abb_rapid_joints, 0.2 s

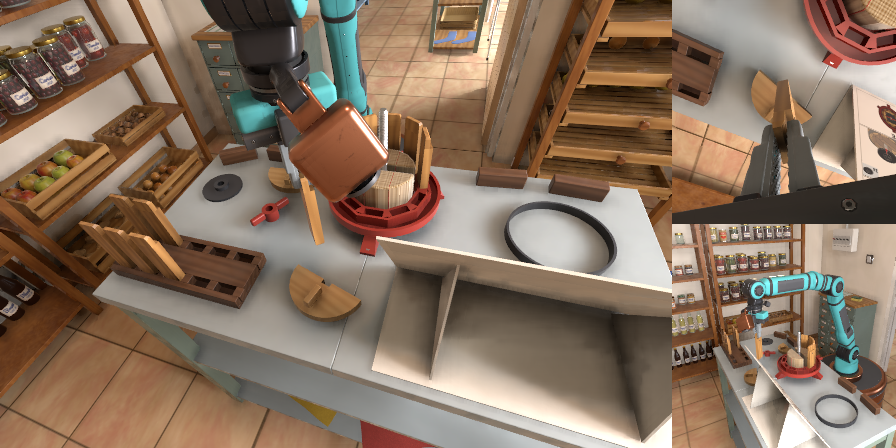R joints 12 19 67 0 93 -25, 831 -162 235, -1 0 -100, -23 97 0, 8. Camera 1179 -123 508, -68 0 -74, 11 99 -10
MoveAbsJ [11.9,19.4,67.2,0.1,93.5,-25.1], vmax, fine, tool0;
g_MoveTo 7.9;

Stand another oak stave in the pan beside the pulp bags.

MoveAbsJ [7.2,16.3,71.7,0.2,92.1,-4.4], vmax, fine, tool0;
g_MoveTo 0.0;
